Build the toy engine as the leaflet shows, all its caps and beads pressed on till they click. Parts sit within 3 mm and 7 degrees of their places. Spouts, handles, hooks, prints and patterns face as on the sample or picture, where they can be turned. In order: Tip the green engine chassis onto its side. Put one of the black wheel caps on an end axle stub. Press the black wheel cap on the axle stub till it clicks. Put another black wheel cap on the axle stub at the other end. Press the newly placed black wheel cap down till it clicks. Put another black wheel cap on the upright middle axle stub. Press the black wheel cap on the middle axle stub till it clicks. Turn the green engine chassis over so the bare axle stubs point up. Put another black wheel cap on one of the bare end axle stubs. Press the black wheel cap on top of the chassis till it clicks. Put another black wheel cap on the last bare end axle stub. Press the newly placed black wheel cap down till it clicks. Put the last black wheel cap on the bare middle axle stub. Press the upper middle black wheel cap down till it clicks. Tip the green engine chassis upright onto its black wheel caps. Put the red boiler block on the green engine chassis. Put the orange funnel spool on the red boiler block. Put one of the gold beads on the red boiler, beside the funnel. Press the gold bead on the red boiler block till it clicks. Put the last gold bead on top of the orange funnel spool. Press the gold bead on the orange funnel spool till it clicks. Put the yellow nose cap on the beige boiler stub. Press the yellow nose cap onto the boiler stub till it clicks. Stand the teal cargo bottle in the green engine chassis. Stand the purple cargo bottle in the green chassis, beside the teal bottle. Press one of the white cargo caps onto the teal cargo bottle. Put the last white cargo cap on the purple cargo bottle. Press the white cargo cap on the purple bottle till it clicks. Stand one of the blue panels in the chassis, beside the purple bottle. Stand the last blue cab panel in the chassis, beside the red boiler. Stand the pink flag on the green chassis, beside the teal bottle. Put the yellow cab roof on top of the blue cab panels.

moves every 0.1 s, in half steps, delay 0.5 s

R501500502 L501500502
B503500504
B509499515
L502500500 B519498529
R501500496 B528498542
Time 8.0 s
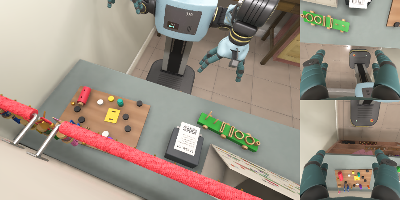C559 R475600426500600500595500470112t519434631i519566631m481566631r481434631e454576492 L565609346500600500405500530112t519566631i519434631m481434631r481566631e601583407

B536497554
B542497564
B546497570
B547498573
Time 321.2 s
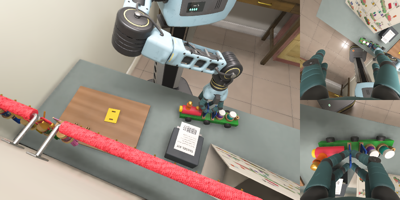C559 R564648330503599489599495484000t519494630i519508631m481508630r481493630e490568340 L631550322500600500403500476112t519566631i519434631m481434631r481566631e630524393

R501508502
R501510502
hold
R499506503
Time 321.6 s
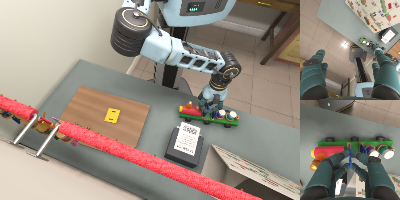C559 R564648330505599488599494486000t519494630i519508631m481508630r481493630e489568340 L631550322500600500403500476112t519566631i519434631m481434631r481566631e630524393

hold
hold
R499506503t500513494i500478488m500478488r500520489
R499508503t500519490i500469480m500470480r500529481
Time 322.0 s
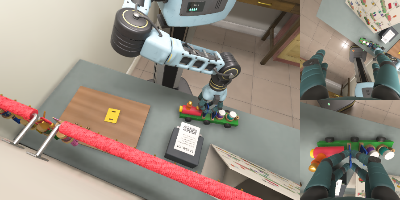C559 R564649330505599488599494486000t519494630i519508631m481508630r481493630e489569340 L631550322500600500403500476112t519566631i519434631m481434631r481566631e630524393

R499512503t500520489i500468479m500469479r500530480
R501512502i500468478m500469478
R501514502
R499512503
R499512503
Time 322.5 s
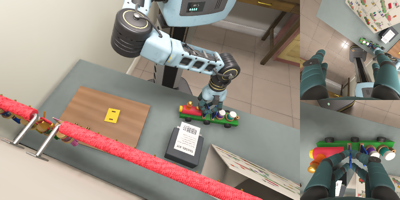C559 R564650330505599488599494486000t519494630i519508631m481508630r481494630e489569340 L631550322500600500403500476112t519566631i519434631m481434631r481566631e630524393

hold
hold
R499506503t500515492i500475485m500476485r500523486
R499502503t500505498i500491496m500491496r500508496
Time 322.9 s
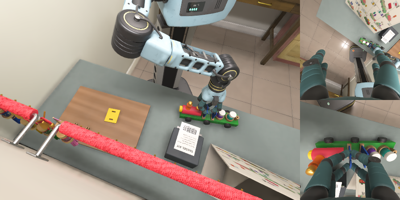C559 R564651330505599488599494487000t519494630i519508631m481507630r481494630e490570340 L631550322500600500403500476112t519566631i519434631m481434631r481566631e630524393

R499500503t500499500i500501500m500501500r500499500
Rt500497500i500503500m500503500r500497500
R499498503t500495500i500504500m500504500r500496500
R499492503
R499468503r500497500
R494440502498498501500t500495500i500504500m500504500r500495500e486466503
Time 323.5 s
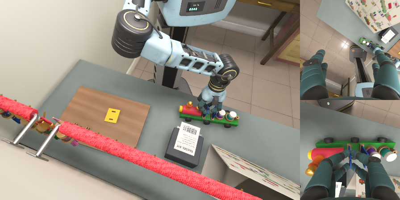C559 R564651330505599488599494487000t519494630i519508631m481508630r481493630e490570340 L631550322500600500403500476112t519566631i519434631m481434631r481566631e630524393

R470416499496494500500i500504500r500495500e461452509
R437408497491490499500t500496501m500504501
R391420491488488498500r500497501
R356440488487484499500
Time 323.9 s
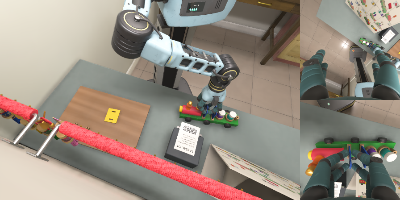C559 R564650330505599488599494486007t519489630i519512631m481512630r481489630e489569340 L631550321500600500403500476112t519566631i519434631m481434631r481566631e630524393

R333458486485484500500e336488574
R323468486486484501500
R319472488486484501500
R319474488486482501500
